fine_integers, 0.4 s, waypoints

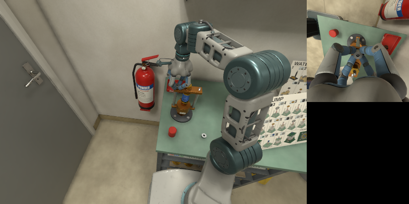R 541 121 1063, 0 0 -100, 82 -57 0, 20, tips 0 -20 156, 20 0 157, 0 20 157, -20 0 157. Base. Camera 16 174 1559, 62 8 -78, 13 -99 0
54100,12056,106336,27812,14583,-41,2044,0,-1974,15640,1978,0,15719,0,1970,15699,-1968,0,15693,0,0,0

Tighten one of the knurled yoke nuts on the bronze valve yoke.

54116,12054,106361,31415,-59,-52,651,0,-778,15065,-97,0,14540,0,-103,14606,38,0,14597,2,1,-3
